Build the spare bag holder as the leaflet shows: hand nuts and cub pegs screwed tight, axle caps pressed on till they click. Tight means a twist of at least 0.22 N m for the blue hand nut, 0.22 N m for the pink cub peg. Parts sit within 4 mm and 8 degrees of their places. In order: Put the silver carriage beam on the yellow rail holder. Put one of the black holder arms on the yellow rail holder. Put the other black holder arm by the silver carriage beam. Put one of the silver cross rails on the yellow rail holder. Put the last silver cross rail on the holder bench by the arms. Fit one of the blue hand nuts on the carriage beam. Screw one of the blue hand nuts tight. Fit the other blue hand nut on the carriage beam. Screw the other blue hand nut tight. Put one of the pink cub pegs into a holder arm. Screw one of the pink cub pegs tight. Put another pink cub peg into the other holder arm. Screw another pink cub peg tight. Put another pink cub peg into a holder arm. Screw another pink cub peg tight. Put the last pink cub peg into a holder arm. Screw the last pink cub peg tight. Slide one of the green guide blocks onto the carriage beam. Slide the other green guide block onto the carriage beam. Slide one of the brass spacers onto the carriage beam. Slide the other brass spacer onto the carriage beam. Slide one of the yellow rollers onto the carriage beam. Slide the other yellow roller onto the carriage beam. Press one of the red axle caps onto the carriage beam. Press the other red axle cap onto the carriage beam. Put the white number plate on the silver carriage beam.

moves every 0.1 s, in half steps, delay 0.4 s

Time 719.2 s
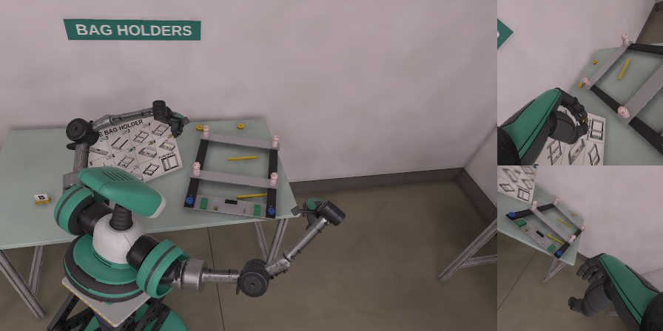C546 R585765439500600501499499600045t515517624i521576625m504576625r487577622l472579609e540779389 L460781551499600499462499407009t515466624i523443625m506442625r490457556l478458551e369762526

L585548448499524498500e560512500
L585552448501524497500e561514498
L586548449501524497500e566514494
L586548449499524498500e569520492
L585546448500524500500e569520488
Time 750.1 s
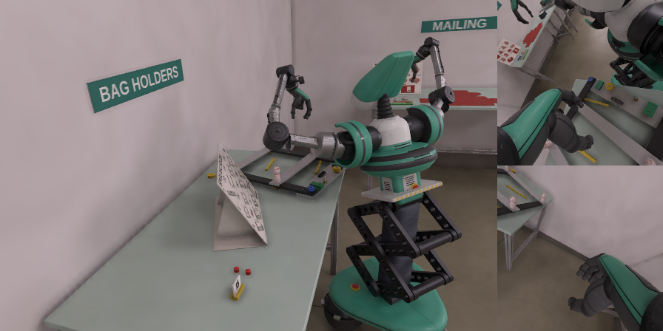C523 R716600757499600500413499550045t515517624i521576625m504576625r487577622l472579609e735614692 L547612652487599490418484445058t515490624i524417625m506417625r490460566l478461559e518616584

L380502515508432497500
L381502517504432500500
L383502518501434503500
L382502515501432503500e499492511
L382502515498432504500e500484518
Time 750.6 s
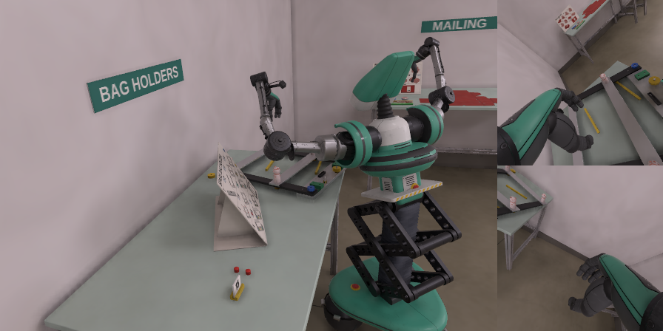C523 R716600757499600500413499550045t515517624i521576625m504576625r487577622l472579609e735614692 L517612656501600499463500407058t515490624i524417625m506417625r490460566l478461559e519621575

L382500515501432503500
L381502517501432503500
L381502517500432504500
L381504517498432504500
L382506515498432504500
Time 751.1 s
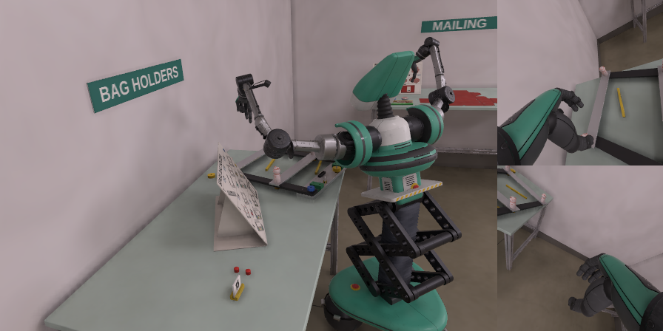C523 R716600757499600500414499550045t515517624i521576625m504576625r487577622l472579609e735614692 L488612661502600500521500402058t515490624i524417625m506417625r490460566l478461559e518618579

L384520516498434504500
L390536517498438504500
L403560514498444504500
L417578512500452504500e504506544
L437598508500466504500e494526517
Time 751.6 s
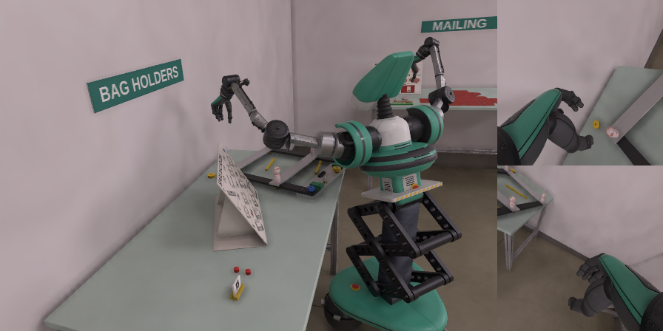C523 R716600757499600500413499550045t515517624i521576625m504576625r487577622l472579609e735614692 L461613665502600501567499426058t515490624i524417625m506417625r490460566l478461559e518613590

L456608504498476504500e490538498
L475618502499486502500e485546475
L488620501e486550465
L496618500
L500614500
